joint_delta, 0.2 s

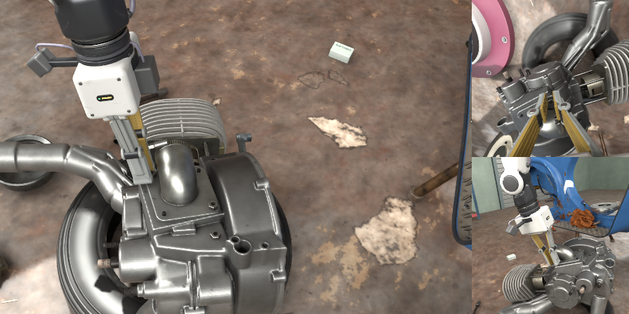R joints 20 108 58 -36 27 105, 419 -221 320, -21 -20 -96, 98 -4 -20, 13. Camera 24 -275 871, 60 -11 -79, -4 -99 10

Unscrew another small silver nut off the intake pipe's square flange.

R516475576400415336510
